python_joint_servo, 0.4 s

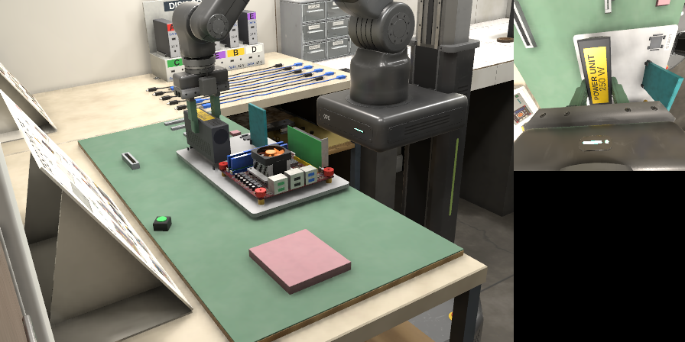R joints -3 41 94 0 45 94, 527 -40 104, 0 0 -100, -100 1 0, 40. Torso joints 483. Base. Camera 966 997 483, -43 -80 -41, -87 50 -6
arm.servo_j([-0.055, 0.720, 1.642, -0.004, 0.783, 1.636])
arm.gripper.move(0.040)
torso.move(0.483)
base.move(0.000, 0.000, 0.000)

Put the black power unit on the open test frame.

arm.servo_j([-0.058, 0.737, 1.645, -0.004, 0.764, 1.646])
arm.gripper.move(0.000)
